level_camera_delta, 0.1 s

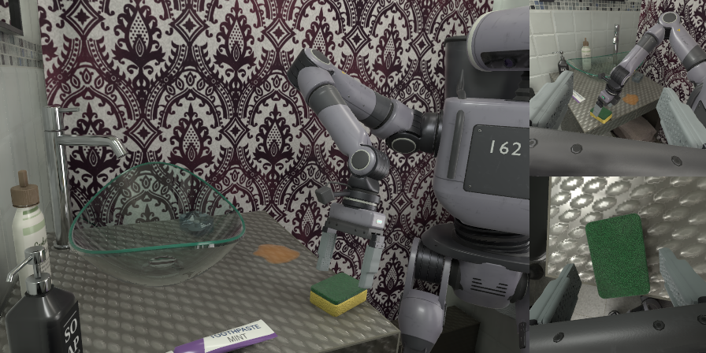R 159 345 643, -20 94 -27, -64 8 76, 88. L 550 -22 594, -97 7 24, 24 11 96, 94. Camera 400, 1 25 97, 100 -3 0

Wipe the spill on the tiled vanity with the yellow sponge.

R498521495500500500460 L500500500
